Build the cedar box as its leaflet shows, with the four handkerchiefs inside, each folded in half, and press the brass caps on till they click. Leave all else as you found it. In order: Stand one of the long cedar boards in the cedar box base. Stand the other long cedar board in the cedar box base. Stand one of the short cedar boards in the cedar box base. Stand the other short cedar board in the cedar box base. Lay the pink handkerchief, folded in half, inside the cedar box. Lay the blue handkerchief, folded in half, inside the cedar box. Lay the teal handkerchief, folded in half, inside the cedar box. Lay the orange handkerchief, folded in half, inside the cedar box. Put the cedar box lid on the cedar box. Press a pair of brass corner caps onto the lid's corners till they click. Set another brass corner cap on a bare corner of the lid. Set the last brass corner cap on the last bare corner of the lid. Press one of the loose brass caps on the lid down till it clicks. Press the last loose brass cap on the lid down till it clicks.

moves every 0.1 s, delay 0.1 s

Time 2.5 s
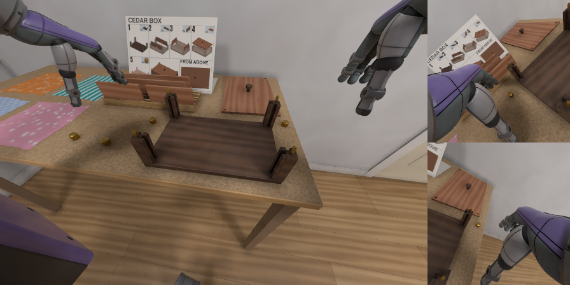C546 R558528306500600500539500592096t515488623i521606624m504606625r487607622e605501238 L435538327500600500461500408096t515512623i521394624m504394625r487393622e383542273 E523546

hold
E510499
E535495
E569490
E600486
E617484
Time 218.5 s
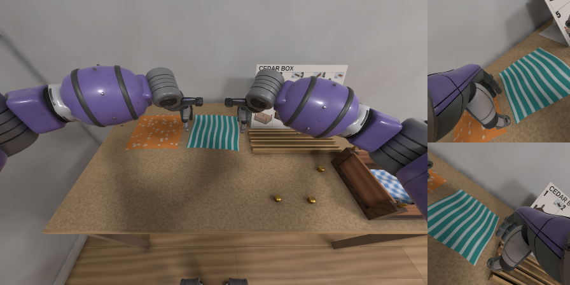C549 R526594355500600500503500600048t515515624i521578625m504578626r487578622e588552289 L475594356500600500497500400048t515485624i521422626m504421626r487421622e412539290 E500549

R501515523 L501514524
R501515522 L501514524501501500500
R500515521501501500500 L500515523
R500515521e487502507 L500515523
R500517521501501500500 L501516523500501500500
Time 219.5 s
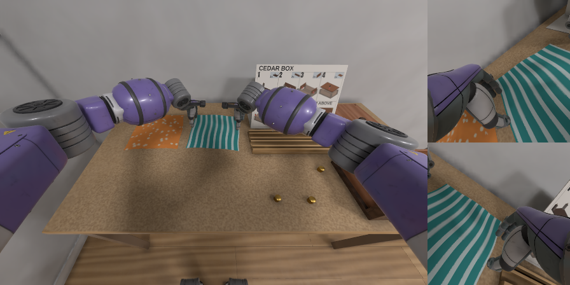C549 R527612377500600500505500600048t515515624i521578625m504578626r487578622e573557294 L476612380500600500494500400048t515485624i521422626m504421626r487421622e431548297 E500549

R501525508500501500500 L501525511e520510502
R500523506500501500500 L500524508
R500519504 L500521505
R501518502 L500518502
R500514501 L501514501
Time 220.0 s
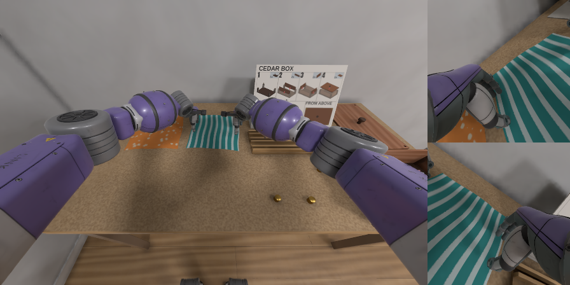C549 R527625380500600500507500600048t515515624i521578625m504578626r487578622e567562294 L476624385500600501493501400048t515485624i521422626m504421626r487421622e439554297 E500549

R500511500 L500511501
R499508500 L500508500
R500504500 L500505500
hold
Rm501501500 Lm500501500
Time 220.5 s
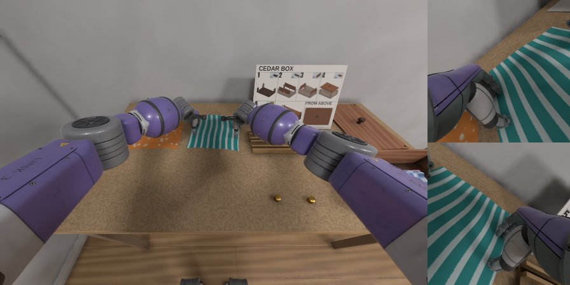C549 R527628381500600501507499600048t515515624i521578625m503578625r487578622e565563294 L476628385500600501493501400048t515485624i521422626m504421626r487421622e442556297 E500549

L500502500
Rt501503500i500497500m501497500r500497500 Lt500496500i500503500m500503500r500503500
Rt500505500i500495500m500495500r500495500 Lt500495500i500506500m500505500r500505500
Rr500495500 Lr500505500
Rt500505500i500495500m500495500r500494500 Lt501495500i500506500m500506500r500505500
Rt500505500i500495500m500495500r500494500 Lt501495500i500506500m500506500r500505500
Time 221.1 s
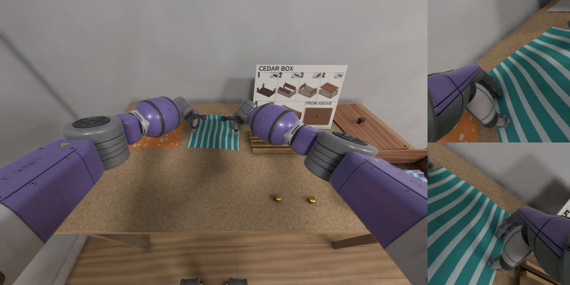C549 R527628381500600501507499600042t514516624i521573625m504575625r487572622e565563294 L476628385500600501493501400042t514484625i521428626m504425626r487427622e442556297 E500549

Ri500495500m500495500r500494500 Li500506500m500506500r500505500
Rt501506500i500495500m500495500r500494500 Lt500494500i500506500m500506500r500505500
Ri500495500m500494500r500494500 Li500506500m500506500r500505500
Rt501507500i500495500m500494500r500494500 Lt500493500i500506500m500507500r500505500
Rt500507500i500495500m500494500r500494500 Lt500493499i500507499m500507499r500505500
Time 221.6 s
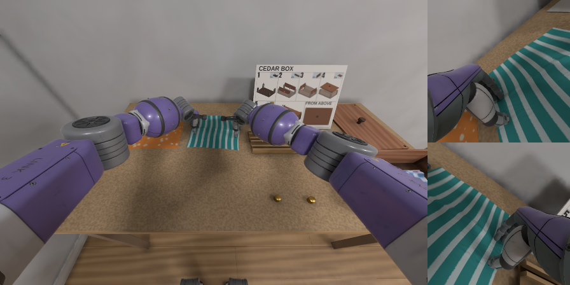C549 R527628381500600501507499600034t515519625i521565625m504570626r487563622e565563294 L476628385500600501493501400030t515480625i521437626m504431626r487435622e441556297 E500549

Rt500508499i500495500m500494499r500494500 Lt500493499i500507499m500507499r500505500
Rt500504499i500495500m500494499r500494500 Lt500493499i500506499m500507499r500505500
Ri500495500m500494499r500494500 Li500505500m500505500r500505500
Ri500495500m500495500r500494500 Lt501494500i500505500m500505500r500506500
Ri500494500m500495500r500494499 Lt501494500i500505500m500505500r500506500
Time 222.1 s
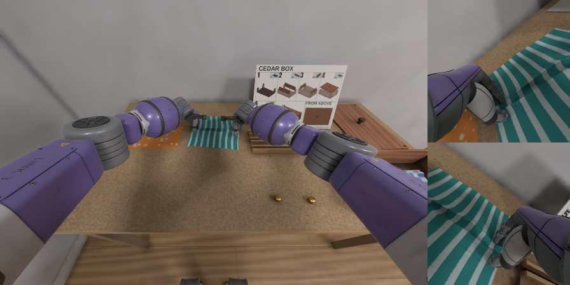C549 R527628381500600501507499600024t515521624i521558626m504562625r487553622e565563294 L476628385500600501493501400016t514474625i521446626m504441625r487443622e441556297 E500549

Ri500494500m500495500r500494499 Lt501493500i500506500m500505500r500506500
Ri500493499m500495500 Lt501492500i500505499m500505500r500506500
Ri500491498m500495500 Lt501490499i500505499m500506500r500506500
Rm500495500 Lt501489499m500506500
Rt500503500i499497499m500499500 Lt500489499m500506500
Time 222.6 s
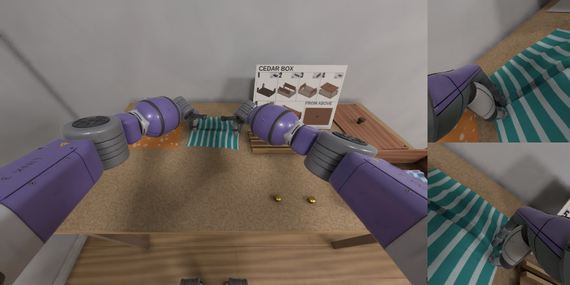C549 R527628381500600501507499600014t515523624i522548625m504556626r487547621e565563294 L476628385500600501493501400001t515466625i521453625m504449626r487452622e442556297 E500549

Rt501514498i499495498m500496498 Lt500493500m500501500
Rt502526493i498489495m501493496 Lt500492500
Rt503531488i498484492m501490495 Lt500491499
Rt503524490i499486493m500492497 Lt500490499
Rt504522491m500495499 Lt501489496i499505498m500503499
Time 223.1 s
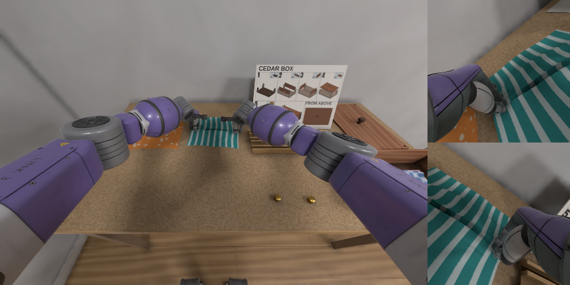C549 R527629381500600501507499600000t514539621i521545624m504547622r487547621e565563294 L476628385500600501493501400000t514462626i522451625m504450626r487453622e441556297 E500549

Rt505521491m500496499 Lt502477491i498511495m501507497
Rt505522491m501495499 Lt504465484i497517491m501511495
Rt505523491m500495499 Lt505464483i497519491m501511495
Rt505523490m500495498
Rt505523490i498484492m500495498
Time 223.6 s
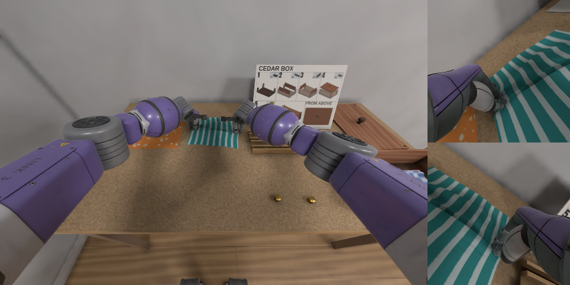C549 R527628381500600501507499600000t513540622i521545624m504546623r487547621e565563294 L476628385500600501493501400000t514454624i522451625m505455625r487453622e441556297 E500549

Rt505524489m501494497
hold
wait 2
R500499500 L500500500
R500496500 L500497500
R500492501 L500493500
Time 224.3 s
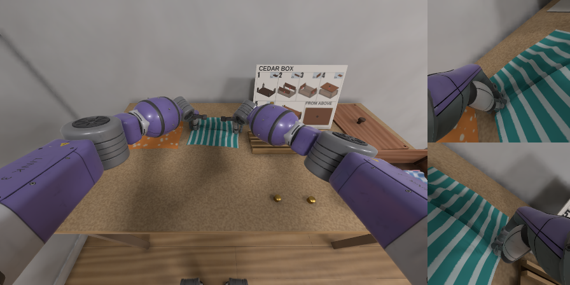C549 R527628380500600501507499600000t514540622i521546624m505545623r487547621e566563294 L476628385500600501493501400000t515454624i522451625m505455625r487453622e441556297 E500549

R500489501 L500488500
R500486500 L500485499
R500483499e507490503 L500482499
R501480499 L500479500
R500478499i499487493m500497497r500504500 L499477499t500503500i499499500m499495500r500496500
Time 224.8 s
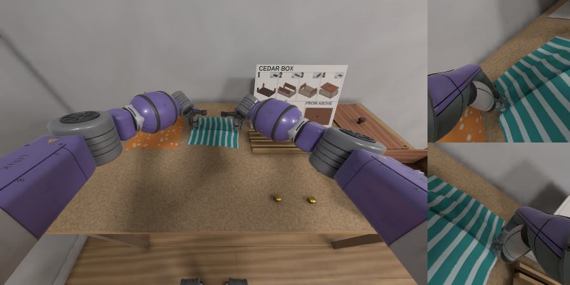C549 R527621381500600501507499600000t514540622i521546624m505545623r487547621e569559295 L476620385500600501493501400000t515454624i522451625m505455625r487453622e437552297 E500549

R500477497 L500476496
R500478495 L500477493t500502500e485485500
R500478492t504515494i500488495m500498499 L500478490t501486494i498510496m500501499
R500479490t502506497i501494497m500500501 L500479488t501487496i498509497m500501500
R500480488500499500500t501497500i501499499m500502501 L500480485499499500500t501496498i499504498m499498501
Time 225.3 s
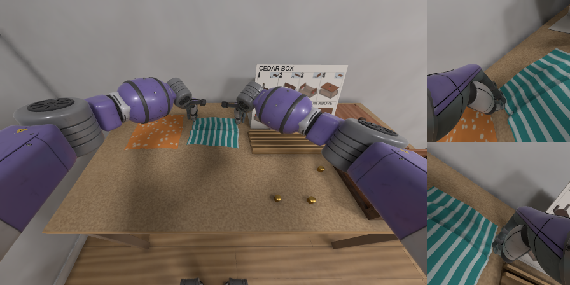C549 R527609378500600501507499600000t514542622i521549625m504547623r487551621e574555294 L476608382500600501494501400000t515455624i522448626m505452624r487449622e429545297 E500549

R500482487t500495501i500501500m500503501 L500482484t500501500i500503499
R500482485499499500500t500496501m500502501 L500482483499499500500i500502499m499497501
R500482484499499500500 L500483482t500499499i500503499m499498501
R501483484500498500500t502510497i499494498m500497499e514490497 L500483482500499500500
R500483485t500500502i500502501m500501501 L500484482500499500500t500498499m500499501
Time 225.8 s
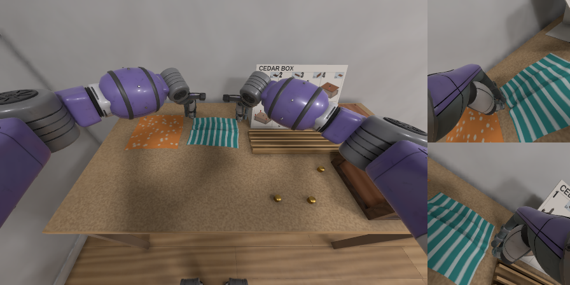C549 R527599370500600501505499600000t514537623i522549625m504549625r487551621e582551292 L476598373500600501495501400000t514456624i522448626m503451624r487449622e420540294 E500549

R501483485499499500500t500499502m500502501 L500484483499499500500e489489496
R500482485t500500501 L500483483499499500500e490488496
R500483485499499500500t500503500 L501483483499499500500e490490496
R500483484t501504500i499499499 L500483482e490491496
R500484484500499500500t501504500 L500483482500499500500
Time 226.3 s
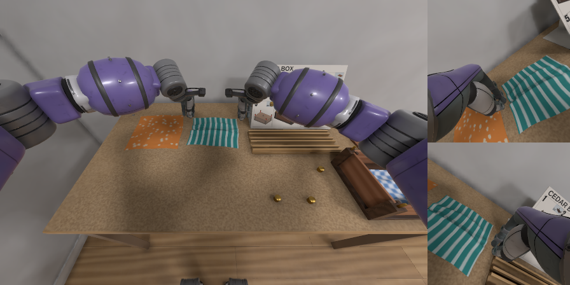C549 R527589362500600500503500600000t514539624i522551626m504551626r487551621e587548290 L476589363500600501497501400000t514456623i522448626m503450625r487449622e414535292 E500549

R500482485500499500500t501503499i499496499m500498499 L500482482500499500500
R500483484t502514494i499490496m500495497 L501483482499499500500
R501482484499499500500t501508497i499493497m500497498 L500483483499499500500
R501488489t501502500i500497499m500499500 L500488488
R500494495500499500500t501501500 L500495494
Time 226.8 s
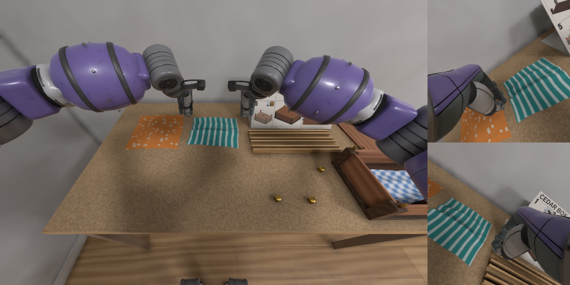C549 R528580353500600500501500600000t514542623i521551625m504549625r487551621e591544289 L476580354500600501499501400000t514456623i522448626m503450625r487449622e410531290 E500549

hold
hold
R500502502m500500499 L500502502t500498499i500502499
R500505504t501498500i500502500m500505500r500504501 L500504504t500504500i500497501m500495501r500496500
R500508506t501489501i500512501m500512501r500512501 L500508507t500515501i501487502m500490501r500486501
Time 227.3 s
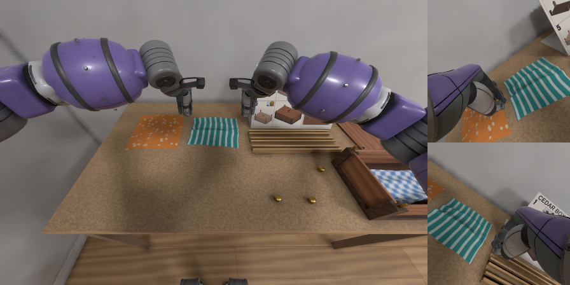C549 R528580354500600500501500600000t514540624i521551626m504550625r487552621e591545289 L476580354500600500499500400000t514457623i523447626m503449625r487448622e411531290 E500549

R499510508t500482501i500519500m500516501r500515500 L500510510t500522501i500481501m499481501r500483500
R499512511500501500500t500484500m500517500r500516500 L500512512500501500500t500519500i499483500m501487499
R499515513i500511499r501509500 L500514514i499489499m501488499r500492499
R499518515m500506500r500506500 L500518517t500504500i499496499r500495500
R499520517501501500500 L500520519501501500500
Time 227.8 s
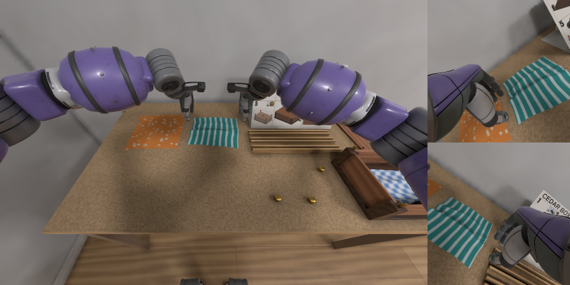C549 R527587360500600500502500600034t515522624i521571625m504571625r488571622e588548290 L476587361500600500498500400036t514479624i522427626m504429625r487429622e414535292 E500549

R499521518 L500520519t501500500i500501499r500498500
R499521518500501500500 L500521519
R499520518500501500500 L500520520500501500500t501499500i499501499
R499520517 L500520520
R499521517501501500500 L500521520501501500500e515507505
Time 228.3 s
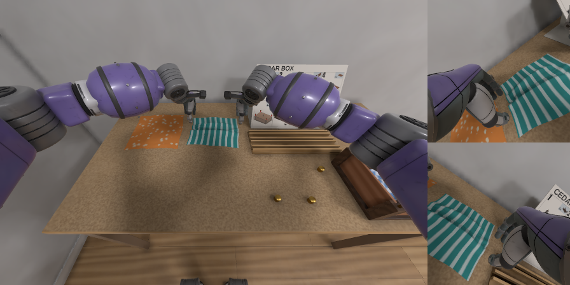C549 R527597368500600500503500600035t515522624i521572625m504571625r487573622e581552292 L476597370500600500496500400036t515479624i521428625m504428625r487427622e421541295 E500549

R499521517 L500521518501501500500
R499522516501501500500 L500521518
R499524515500502500500 L500523517500501500500
R499524514e485506504 L501524516
R499524512e487506503 L501524513501501500500
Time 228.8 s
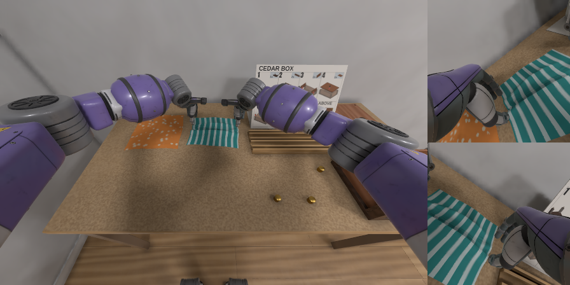C549 R526609377500600500506500600035t515522624i521572625m504571625r487573622e573556294 L476609380500600500495500400036t515479624i521428625m504428625r487427622e430547297 E500549

R500525509501501500500e487508502 L501527511
R500525507 L500525509501501500500
R499524506 L501525507
R500521504 L500522505
R500517502 L501518502
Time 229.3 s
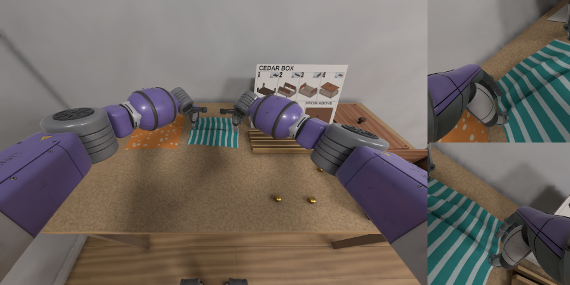C549 R526623381500600501507499600035t515522624i521572625m504571625r487573622e566561295 L476623385500600501493501400036t515479624i521428625m504428625r487427622e439554297 E500549

R500514500 L500514500
R499511500 L500510500
R500508500 L500508501
L501505501
Rm500501500 L500502500t500497500i500501500m500501500r500505500
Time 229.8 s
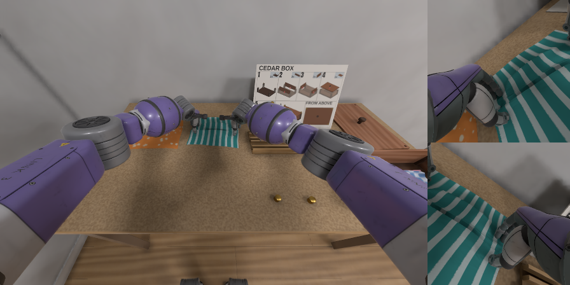C549 R526628382500600501507499600035t515521624i521572625m504571625r487573622e563563294 L477628386500600501493501400036t515479624i521428625m504428625r487427622e443557297 E500549

Lt501493499i500503500m500502500
Lt501493499
Lr500502500
Rt500502500i500498500m500498500r500497500 Lt500495500i500503500m500503500r500502500
Rt500505500i500495500m500495500r500495500 Lt501487497i500508498m500505499r500502500
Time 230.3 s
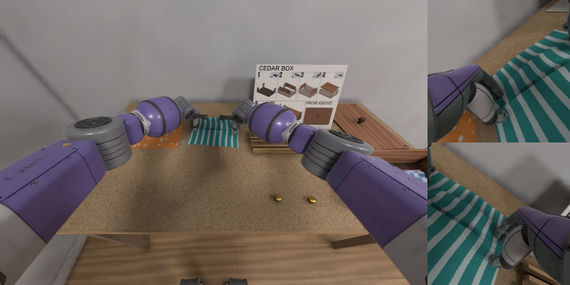C549 R526628382500600501507499600035t515522624i521572625m504571625r487573622e563563294 L477628386500600501493501400027t516472623i521431625m504429625r487433622e442557297 E500549

Rr500495500 Lt502477492i500515496m500509497r500502500
Ri500495500m500495500r500495500 Lt502476490i500515495m500510497r500503500
Rt500505500i500495500m500495500r500495500 Lt502484493i500511497m500508498r500504500
Rt500506500i500495500m500495500r500495500 Lt501490497m500505500r500504500
Ri500495500m500495500r500494500 Li499510497m500504500r500504500
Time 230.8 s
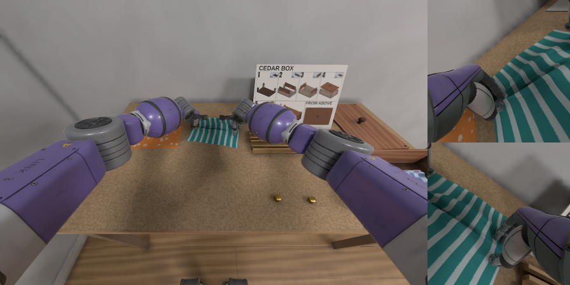C549 R525628382500600501507499600026t515523625i521563625m504563625r487564622e563563295 L477628385500600501493501400000t517451617i521442623m504441622r487438622e442557297 E500549

Rt500508499i500495500m500495500r500495500 Lt501491496i499512496m500505499r500504500
Rt500503499i500495500m500495500r500494500 Lt502490496i499513496m500506499r500504500
Ri500495500m500495500r500494500 Lt502489495r500503500
Ri500495500m500495500r500494500 Lt502488495i500513496m501505499r500503500
Ri500495500m500495500r500494500 Lt502487494i500514495m501506498r500503500
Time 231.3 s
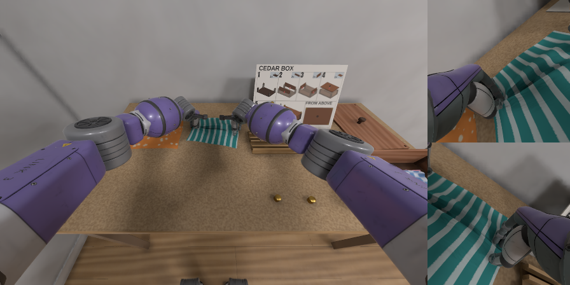C549 R525628382500600501507499600019t515523625i521557626m504557625r487555622e563563295 L477628386500600501493501400000t516451618i520443624m504444623r487443622e442557297 E500549

Ri500494500m500494500r500494500 Lt502487494r500503500
Ri500493499m500494500r500494500 Lt502486493i499514494m500507497
Ri500493498m500494499 Lr500502500
Rt501508499i499494498m501497499 Li498515494
Rt502520495i498490496m501495497
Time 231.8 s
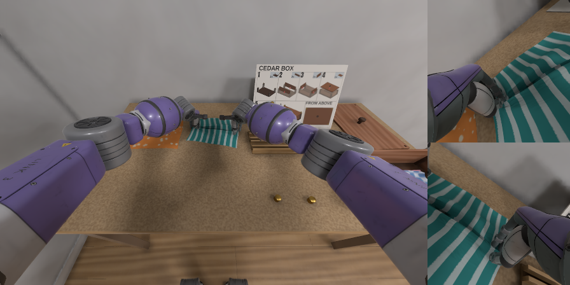C549 R526628382500600501507499600008t515526624i521548625m504549626r487547622e563563294 L476628386500600501493501400000t516450619i522444624m504444624r487447622e442556297 E500549

Rt503531489i498485493m501492495 Lt502486493
Rt503530488i498485492m501492495 Lr500501500
Rm501493497 Lm501507497
Ri498483491 Lt503485493
Li499516493
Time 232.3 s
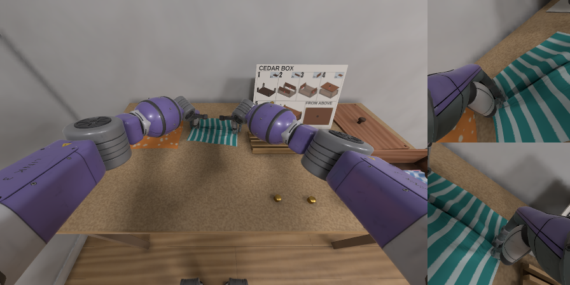C549 R526628382500600501507499600000t516535623i521546624m507546624r487547622e564563294 L477628386500600501493501400000t516450619i520444625m504445624r487448622e442556297 E500549

Rt503528488m498492496
Lm500508497
hold
Lt503485492r500501500
Rt503528488 Li501517493
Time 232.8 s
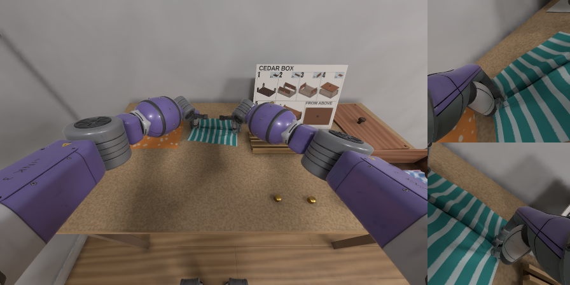C549 R525628382500600501507499600000t516535623i521547625m504544624r487547622e563563294 L477628386500600501493501400000t515450619i519444625m504445624r487448622e442556297 E500549

Lt503484492
R501501500 L500501500
R501499500 L500500500m501508497
R501497500 L500498500i498517493r500501500
R500495500 L500495500
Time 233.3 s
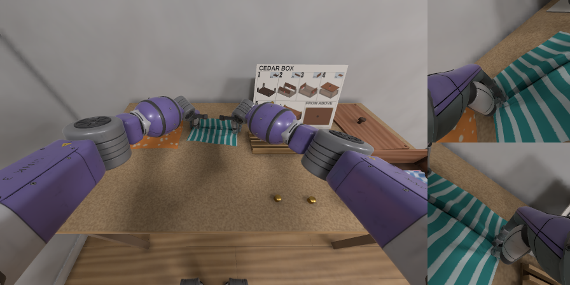C549 R526628381500600501507499600000t516536623i521547625m504544624r487547622e564562294 L477628385500600501493501400000t516449619i522445625m504446625r487449622e442556297 E500549

R500494500 L500494500t503484492m501508496
R500493500 L500494500m501508496
R500494500 L500494500i498518492r500501500
R500494500 L500494500t503484491
R500495500 L500495500
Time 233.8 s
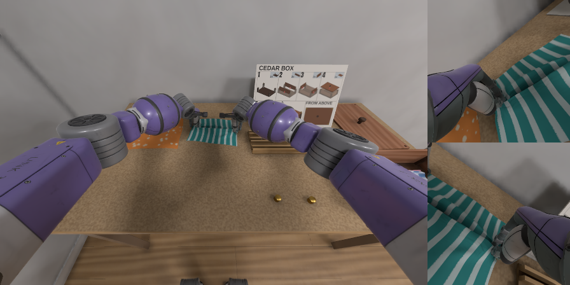C549 R526625381500600501507499600000t516536623i521547625m504544624r487547622e565561294 L477624385500600501493501400000t516448620i523445625m504446625r487450622e440555297 E500549

R500496500 L500496500
R500498500 Lt503484491
hold
hold
hold
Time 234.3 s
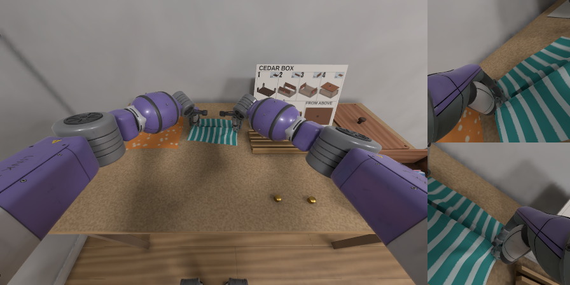C549 R526623382500600501507499600000t516536623i521547625m504544624r487547622e566561295 L477623385500600501493501400000t516448620i524446625m504446625r487451622e440554297 E500549

R500498500 L500497500
R500495500 L500494500
R500492500 L500491500e497492502
R500490500 L500489500
R500486500 L500485500
R500483499 L500483499
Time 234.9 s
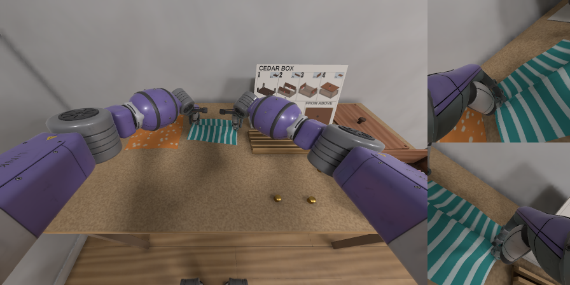C549 R526619382500600501507499600000t516536623i521547625m504544624r487547622e567559295 L477619385500600501493501400000t516448620i524446625m504446625r487451622e437551298 E500549

R501480497 L500480496
R500478495e511489501 L500478493
R500478492 L499478490
R500480489 L500480487
R500482487499499500500 L500481485499499500500
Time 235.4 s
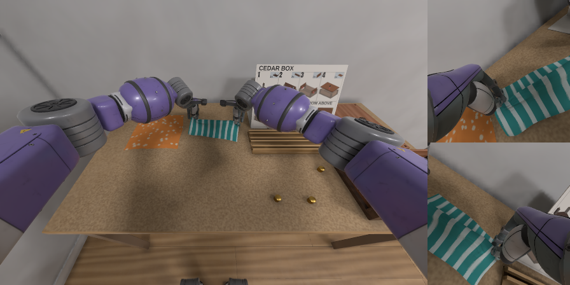C549 R526608379500600501507499600000t516536623i521547625m504544624r487547622e573555295 L477608382500600501493501400000t516448620i524446625m504446625r487451622e429545297 E500549

R500482486 L501482484
R501481485500499500500 L500482483500499500500e484488496
R500482484500499500500 L500483482500499500500e484488496
R500482484 L500483482e486489496
R500484484499499500500 L500484482499499500500
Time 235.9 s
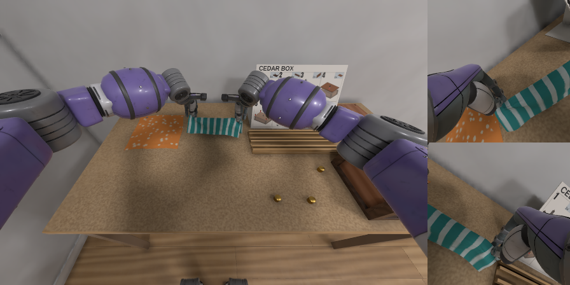C549 R526598371500600501505499600000t516536623i521547625m504544624r487547622e580552293 L477598373500600501495501400000t516448620i524446625m504446625r487451622e421540295 E500549

R500483485499498500500 L500482483
R500484484 L500483482499499500500
R500482484500499500500 L500483482
R500482484500499500500 L500483482499499500500
R500482484 L501482482
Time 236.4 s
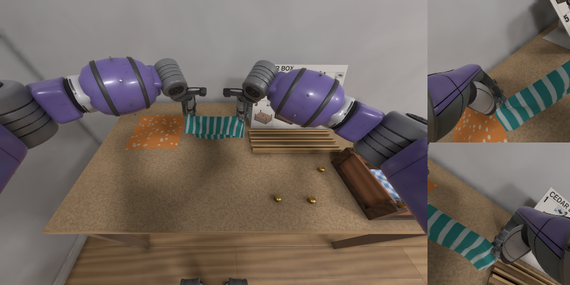C549 R526588362500600501503499600000t516536623i521547625m504544624r487547622e586549291 L477588362500600500497500400000t516448620i524446625m504446625r487451622e415536292 E500549

R501483484499499500500e510490497 L500483483500499500500
R500483484 L500483482500499500500
R500482484499499500500 L500483482500499500500
R500482484 L500483482499499500500e493488496
R501483484500499500500 L500483482499499500500
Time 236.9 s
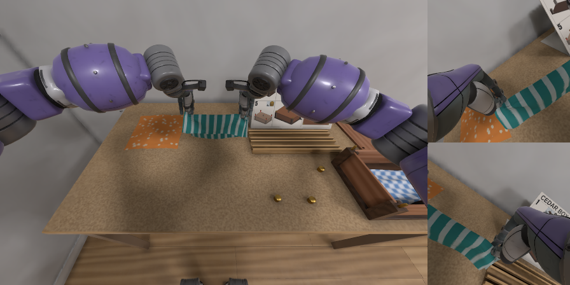C549 R526579353500600500501500600000t516536623i521547625m504544624r487547622e590544289 L477579353500600500499500400000t516448620i524446625m504446625r487451622e411531290 E500549

R500483484500499500500 L500483483
R500483484499498500500 L501483483500499500500
R500484486 L501485484
R500486488 L500487486499499500500
R500489490 L500489489499499500500
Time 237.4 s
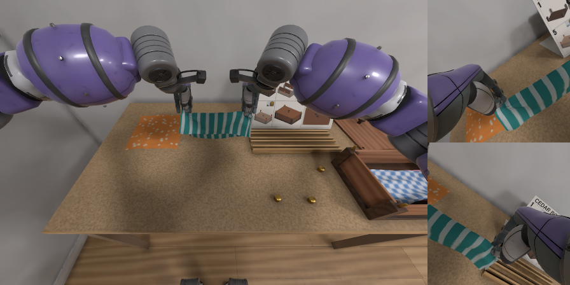C549 R526570345500600500499500600000t516536623i521547625m504544624r487547622e593541288 L477571344500600500501500400000t516448619i524446625m504446625r487451622e408527288 E500549

R500492491500499500500 L500491491
R500493493 L500493493m500509496
R500495496 L500495495
R500497498 L500497497
hold
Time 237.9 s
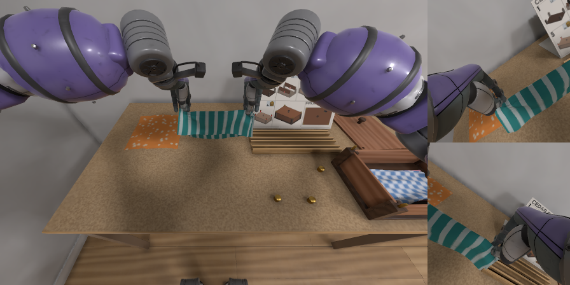C549 R526567342500600500498500600000t516536623i521547625m504544624r487547622e594540288 L477567341500600500501500400000t516448619i524446625m503448625r487451622e407525287 E500549

Lt503484491r500501500
hold
hold
hold
hold
